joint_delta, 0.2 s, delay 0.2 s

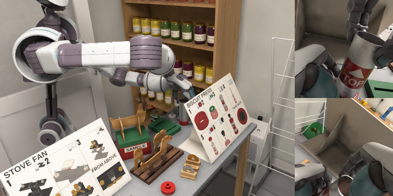R joints 109 33 -118 112 -126 85 -54, 657 -121 142, 1 0 -100, 77 -63 1, 42, tips 21 27 153, 34 88 154, 8 90 154. L joints 49 16 -43 72 87 -65 -6, 663 -116 19, -53 -52 -67, -70 71 0, 33, tips 22 -21 153, 22 -94 155, 9 -56 79. Torso joints 553. Base. Camera 333 -1319 840, 9 88 -47, 99 -15 -8

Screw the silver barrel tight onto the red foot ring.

R476403528340761670842485t503529492i498485496m500486496 L499500500500500501499485t503470494i504530493m500501501 B500500500
